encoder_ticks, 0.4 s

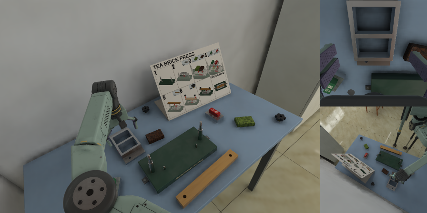R joints -31 102 92 70 78 93 149, 848 -44 88, 0 0 -100, -12 -99 0, 120. Torso joints 619. Base. Camera 326 114 665, 61 -45 -65, -67 -74 -12
1692,3208,3092,2841,2937,3101,3739,120,619,0,0,2048

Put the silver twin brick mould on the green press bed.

1719,3173,3116,2800,2961,3073,3758,120,619,0,0,2048
